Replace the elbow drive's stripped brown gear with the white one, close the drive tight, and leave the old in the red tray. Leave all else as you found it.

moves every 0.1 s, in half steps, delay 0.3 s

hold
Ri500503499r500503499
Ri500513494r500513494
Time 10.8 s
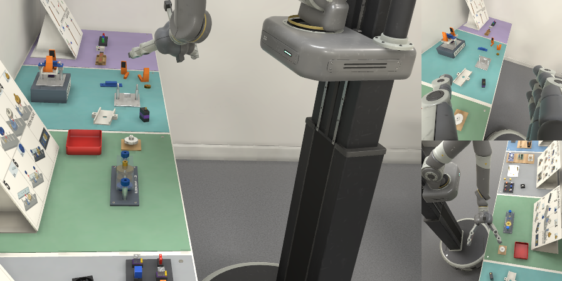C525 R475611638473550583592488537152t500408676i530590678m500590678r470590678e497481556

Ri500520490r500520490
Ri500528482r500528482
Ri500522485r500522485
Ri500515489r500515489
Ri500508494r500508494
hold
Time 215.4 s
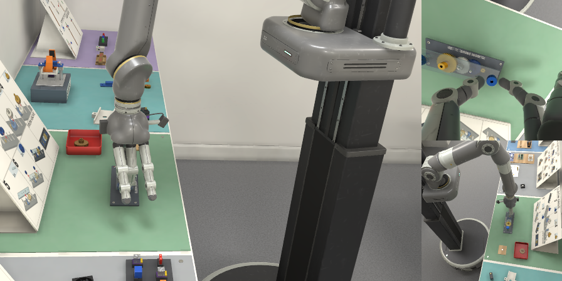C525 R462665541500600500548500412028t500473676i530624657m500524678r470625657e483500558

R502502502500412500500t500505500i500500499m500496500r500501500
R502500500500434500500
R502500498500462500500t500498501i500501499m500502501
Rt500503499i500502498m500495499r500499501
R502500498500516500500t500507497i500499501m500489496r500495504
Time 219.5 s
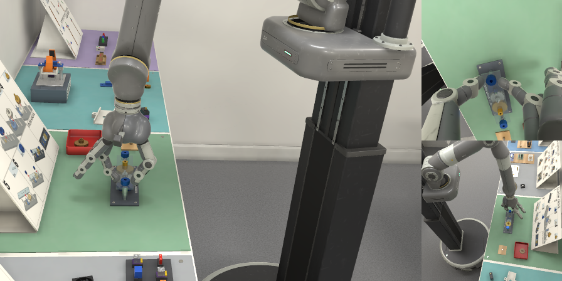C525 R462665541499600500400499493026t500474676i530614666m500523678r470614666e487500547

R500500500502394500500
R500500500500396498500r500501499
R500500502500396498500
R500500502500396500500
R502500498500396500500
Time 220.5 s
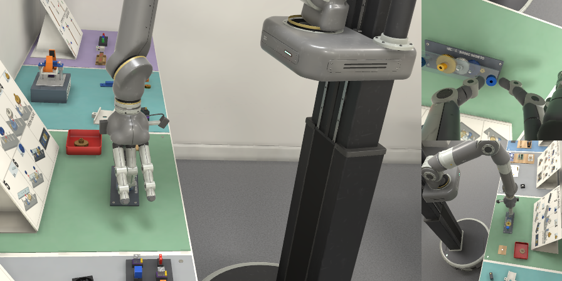C525 R463665541500600500555500416027t500474676i530624657m500524678r470623659e483501560

R502500500500462500500t500498501m500501501
Rt500503499i500498502m500493497r500500499
R500500498500516500500t500507497i500493506m500487494r500496503
R500500498500540500500t500507497m500490496r500492506
R500500498500566500500t500505498i500492506m500494498r500493506
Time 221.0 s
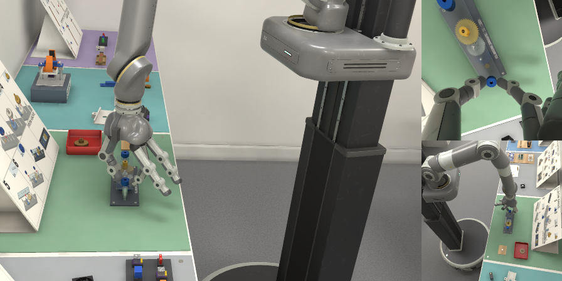C525 R463665541500600500594500466020t500477676i530624657m500520678r470622659e481502564

R498500498500590500500t500506498i500492506m500492497r500495503
R498498498500602500500t500507498i500492506m500490497r500498501
R498498498500604500500t500508497i500492505m500488495r500498501
R498500500500606500500t500509497i500492505m500487495r500493504
R498500500500606500500i500492505
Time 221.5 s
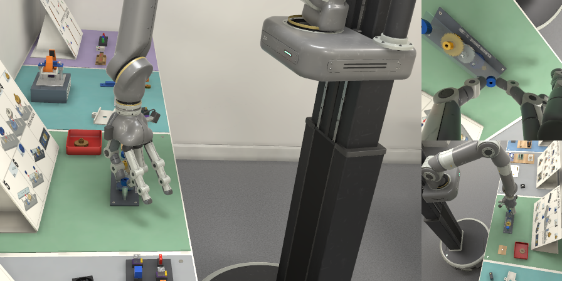C525 R463666541500600500567500426017t500477675i530615665m500518677r470610669e482501560

R498498500500604500500t500510497i500492505m500485495r500493504
R498498500500604500500i500492504r500495503
R498500502500604500500i500495502r500495502
R498500502500606500500
R498500502500606500500i500496501
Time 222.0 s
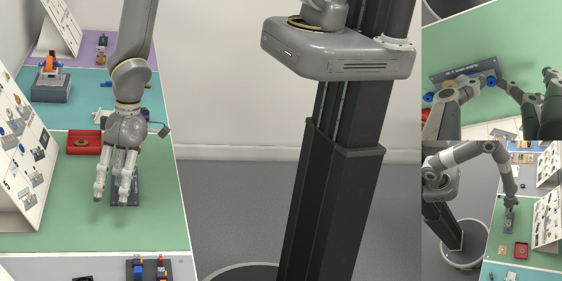C525 R462665541500600500461500408016t500478675i530602673m500517677r470602673e485501552

R498500502500604500500r500496501
R498500504500604500500
R500500504500604500500
R500500502500606500500
R500500502502606500500m500487495
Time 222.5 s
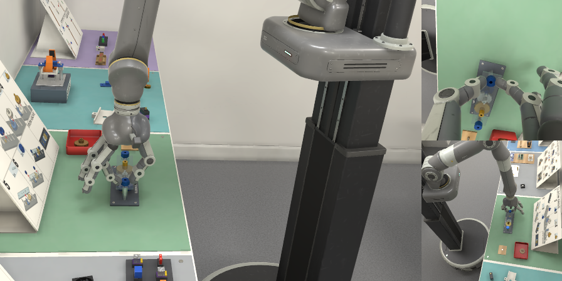C525 R462665541500600500401500486016t500478675i530595676m500517677r470596675e487501546

R502500502502590500500t500505499m500494498
R502500502500568500500t500499500m500501500
R500500502500540500500t500498500m500502500
R500500502500514500500t500497500m500503500
Rt500497500m500503500
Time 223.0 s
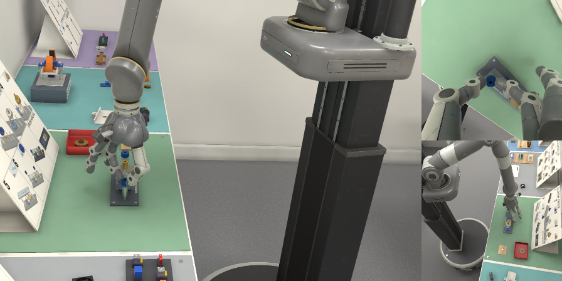C525 R462665541500600500427500568016t500477676i530594676m500517677r470594676e489501540

Ri500504498m500504500r500504498
hold
R502498498500484500500t500501500i500514493m500503501r500514493
R502494498500462500500t500501500i500521488r500521488
R500494498500436500500i500520488r500520488
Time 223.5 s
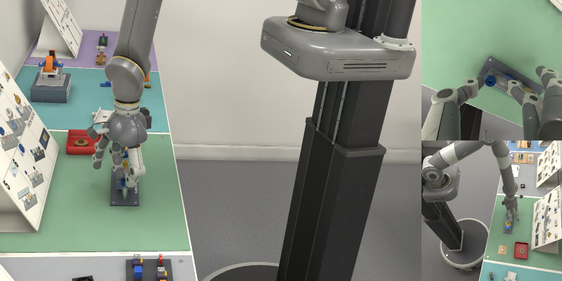C525 R462665542500600500441500581024t500473676i530595676m500521677r470595676e489501539

R500498498500410500500i500513491m500501500r500514491
R500500500500398500500i500509493r500509493
R502500500500394500500t500499500i500507495r500506495
R500500500500394500500
R500500500500394500500i500502498
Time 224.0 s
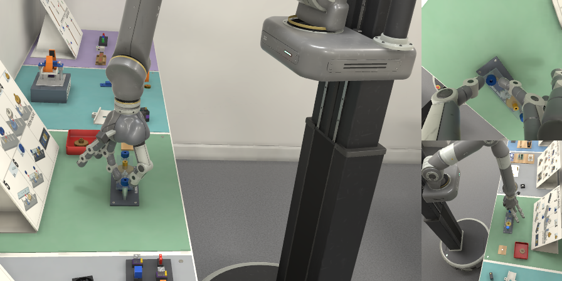C525 R462665541500600500410500544027t500474676i530618663m500524678r470618662e489500542

R500500500500394500500r500501499
R500500500500396498500i500502498
R500500500500396498500i500504496
R500500500500396500500
R502500500500396500500
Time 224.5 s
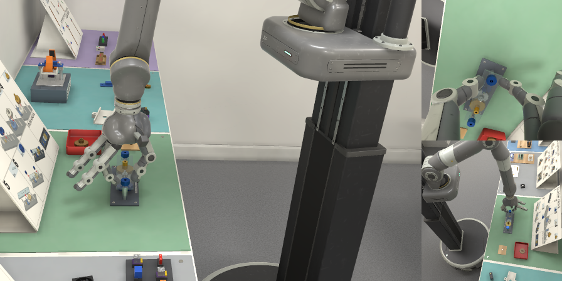C525 R462665541499600500417500444028t500473676i530622660m500524678r470624658e486500549

R502498500500396500500i500503497
R500500500500394500500
R500502502500394500500t500501500i500503497m500499500
R500504502500396500500t500503499i500503497m500496499e493506524
R500504500500396500500t500506498i500501499m500491497r500495504
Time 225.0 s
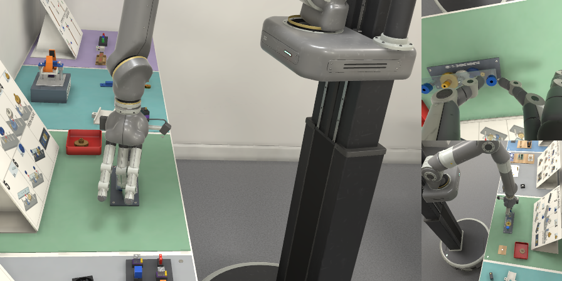C525 R463665541500600500506500400028t500473676i530622660m500524678r470624657e484500556

R502502500500410500500t500505500i500504497m500495500r500500499
R502500500500432500500m500497501r500501499
R502500500500460500500t500498501m500502501
R502500500500490500500t500502499i500501499m500495498r500499501
R500500498500516500500t500507497i500494505m500488495r500494505
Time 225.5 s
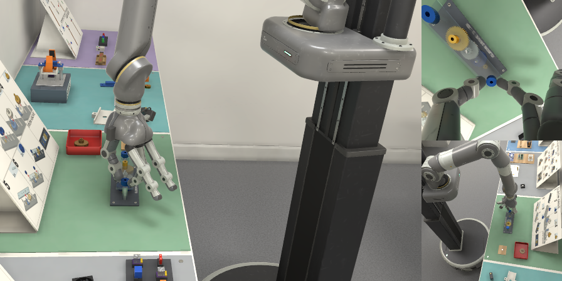C525 R463665541500600500587500451019t500477675i530620661m500519677r470621659e482502563

R500500498500540500500t500510496i500493506m500485494r500493506
R500500498500566500500i500492506r500492506
R498500498500590500500t500511497i500492506m500486495r500492506
R498500498500602500500i500492506r500492506
R498500498500606500500i500492505r500492505
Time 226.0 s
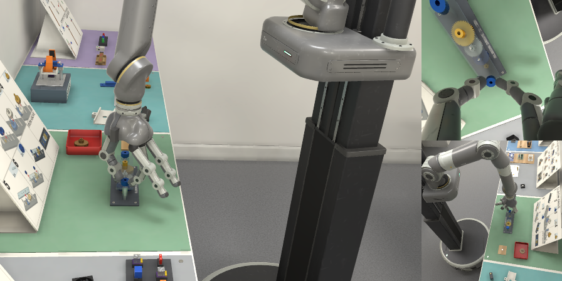C525 R463665541500600500589500453017t500477675i530620661m500517677r470620661e482502563

R498500500500606500500i500492505r500492505
R498500500500606500500i500492505r500492505
R498500500500604500500i500492505m500485494r500492505
R496500500500604500500i500492505r500492505
R496500500500604500500i500494503r500492504
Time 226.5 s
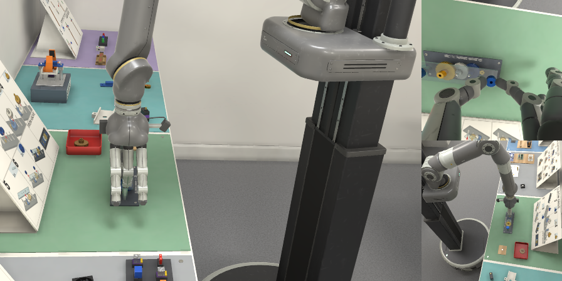C525 R463665541500600500511500401016t500478675i530608669m500517677r470608669e484501556

R498500502500604500500
R498500502500604500500
R498500502500604500500i500498501r500498501
R498500504500604502500
R498500504500606502500
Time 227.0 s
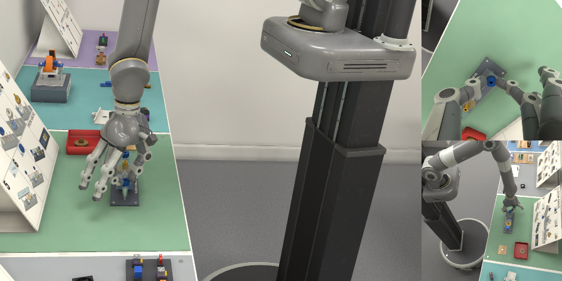C525 R462665541500600500421500439016t500478675i530598675m500517677r470597675e486501549

R500500504500606500500
R500500504500604500500t500510496i500499500m500486494r500499500
R500500504500590500500t500505499m500493498
R500500504500568500500t500499500i500501500m500501500r500501500
R500500502500540500500t500498500i500501500m500502500r500501500
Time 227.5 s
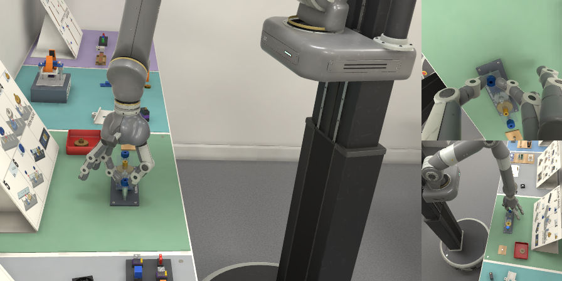C525 R462665541500600500407500538016t500478676i530596676m500517677r470595676e488501543

R502500502500514500500t500498500m500503500
Rt500498500m500503500
Rm500503500
Rt500498499
R500498500500486500500
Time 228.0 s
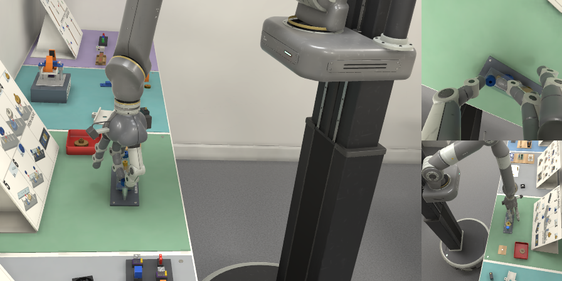C525 R462665542500600500441500581020t500475676i530597676m500519677r470596676e489501540

R502496498500464500500t500500499i500506496m500501500r500507497
R502496498500434500500i500515491m500502500r500517491
R500498500500410500500t500500501i500517490m500502501r500521487
R500498500500398500500i500518488m500502501r500517488
R500500500500394500500i500514489r500510492
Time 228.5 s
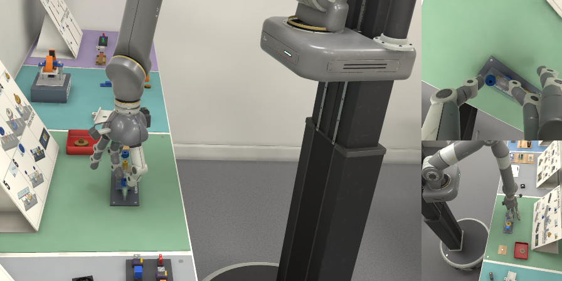C525 R462665541500600500431500572025t500473675i530597676m500522677r470597676e489501541

R500500498500394500500i500511491r500508493
R500500500500394500500r500506495
R500500500500396500500
R500500500500396500500
R500500500500396500500r500505496
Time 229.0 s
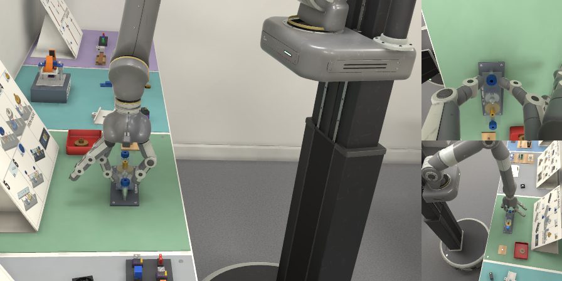C525 R462665541500600500404500472028t500473676i530622659m500524678r470616664e486500548

R500500500502396500500
R502500500502394500500r500505496
R502500500500394500500r500505495
R500500500500396500500r500504496
R500500502500396500500t500502500m500499500e493504524
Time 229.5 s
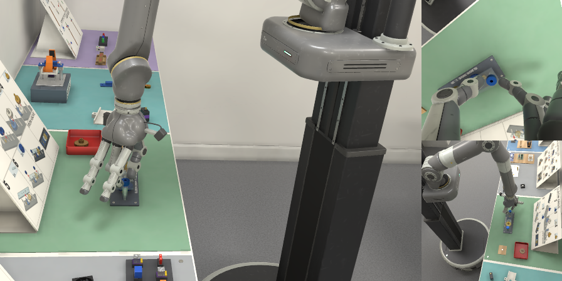C525 R462665541500600500465500406028t500473676i530624657m500524678r470619662e485500553

R500502502500394500500t500503499m500496499
R500504500500396500500t500507498i500496504m500491497r500501499
R500504500500410500500t500506500i500501499m500495500r500504496
R502502500500432500500i500501499m500497501
R502500500500462500500t500501500m500499500
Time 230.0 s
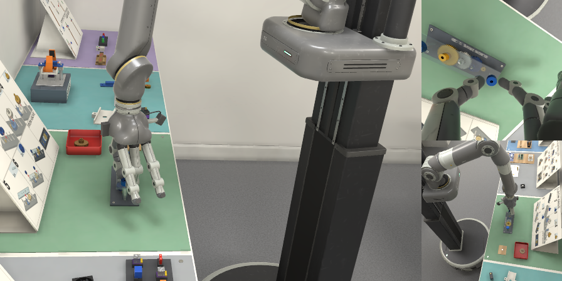C525 R463665541500600500564500423026t500474676i530624657m500523678r470621661e483501560

Rt500504498i500499500m500492497r500502498
R502500498500516500500t500508496i500496503m500486494r500498501
R500500498500540500500t500510496i500493506m500485494r500495504
R500500498500566500500t500512496i500494505m500484494r500494505
R500500498500590500500i500495503m500485494r500496503
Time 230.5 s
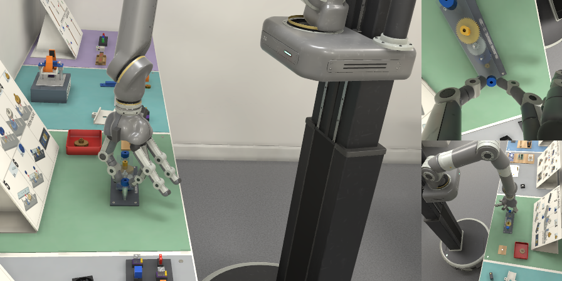C525 R463665541500600500594500467018t500478676i530621660m500519678r470619662e481502565

R500502498500602500500i500496503r500497502
R498502498500606500500i500497502r500497502
R498502498500606500500t500511496
R498502498500606500500r500498501
R496500500500606500500
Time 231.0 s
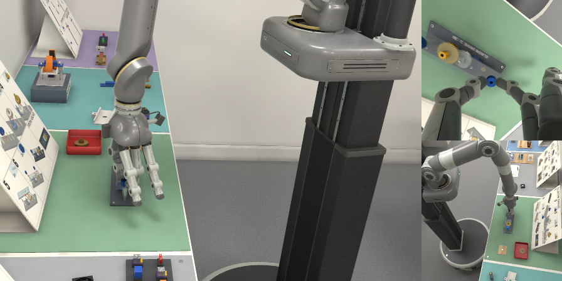C525 R463666541500600500551500414016t500478675i530608670m500518677r470610669e483501559

R494500500500606500500i500499501r500498501
R498500500500604500500i500498501r500496502
R498500500500604500500
R500500500500606500500i500500499r500495503
R500500502500606500500r500495502
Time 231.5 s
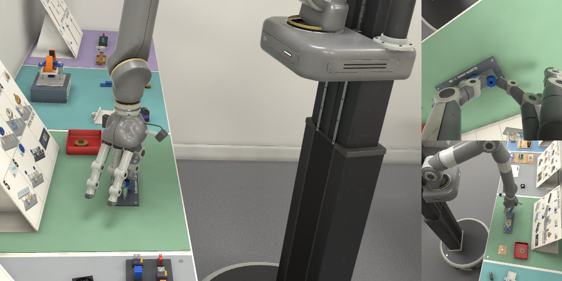C525 R462666541500600500452500412016t500478675i530608670m500518677r470607671e485501552

R500500498500604500500
R500502502500606502500
R500502498500606502500r500496502
R498500500500604500500i500506497m500486495r500496502
R498500500500590500500t500505498i500503498m500493498r500498501
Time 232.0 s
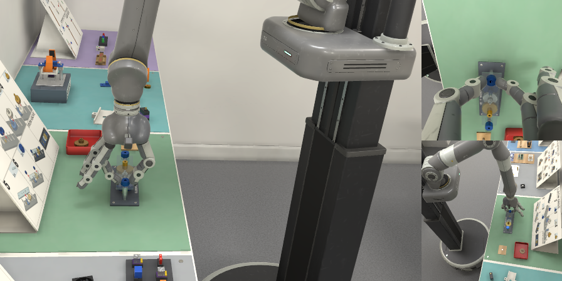C525 R462666542500600501400500507016t500478675i530602674m500517677r470599674e487501545

R496500498500568502500t500499500i500499500m500501500r500502499
R498502500500542502500t500498500i500496502m500502500
R500502502500516500500t500498500i500495503m500503500
Rt500497500i500497502m500504500
Rt500496500i500505497m500505500r500509495
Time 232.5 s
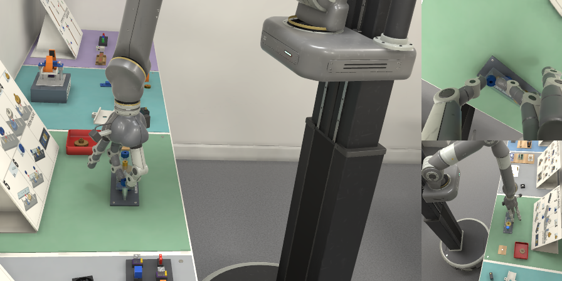C525 R462666541500600500435500576018t500477676i530604673m500518677r470596676e489501540

R500500500t500496500i500515490m500505501r500516490
Ri500514491m500504501r500516490
R500488500t500499500i500513491r500515489e508490494
R500470500i500511491m500502500r500511492e518476489
R504458494500496502500t500492500i500507494m500510500r500509493
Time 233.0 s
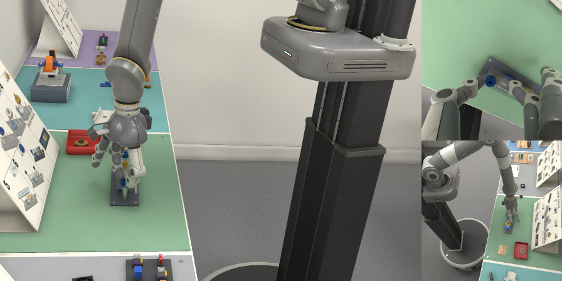C525 R462666542500600500441500581028t500472676i530605672m500524677r470605671e489502539

R508454484500488506500t500486500m500515500
R517458468504472516500i500505496r500503497
R529468451511456524500
R540476443515444530500
R547482447519436533500i500505496
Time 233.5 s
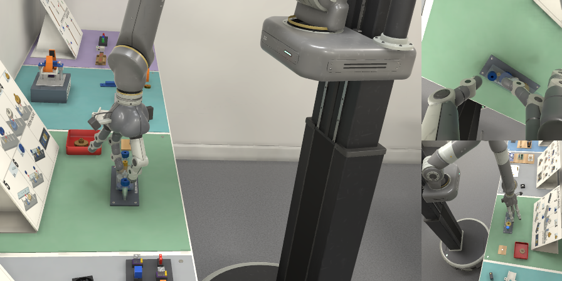C525 R463656539496600501435497576049t500463676i530618663m500536678r470623658e497492537

R549484461525434535500e572496416
R551488475529438533500e570508418
R554484486533442531500i500501499e564514428
R552476501537442531500e558514438
R550466515541446531500e562514442
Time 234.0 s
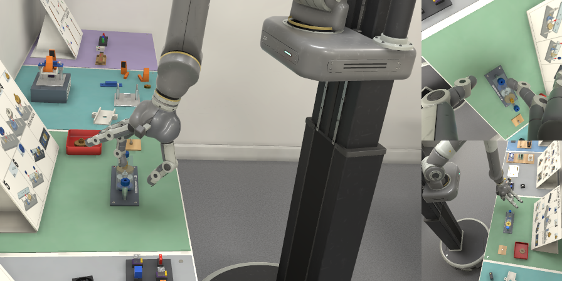C525 R473650527468594506411468532060t500457676i530624658m500541678r470624657e510487522

R551456525545450531500e582516436
R547452531547454529500
R537456531543462523500
R521470523528478515500
R506488512512492508500
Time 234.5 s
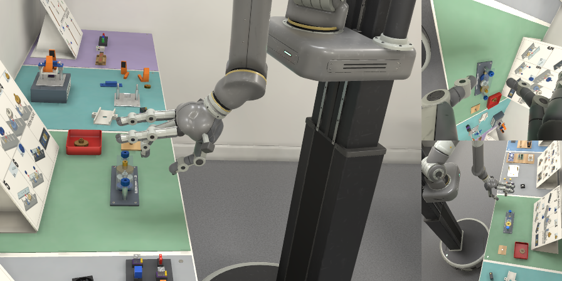C525 R486642528438578511424443469060t500457676i530625657m500541678r470624657e529490506

hold
hold
hold
hold
hold
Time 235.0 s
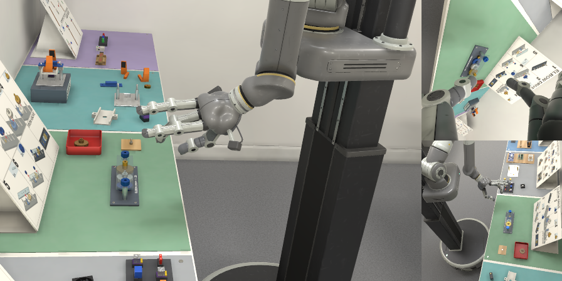C525 R491635533427567512440445443060t500457676i530625657m500541678r470624657e543493498

hold
hold
hold
hold
hold
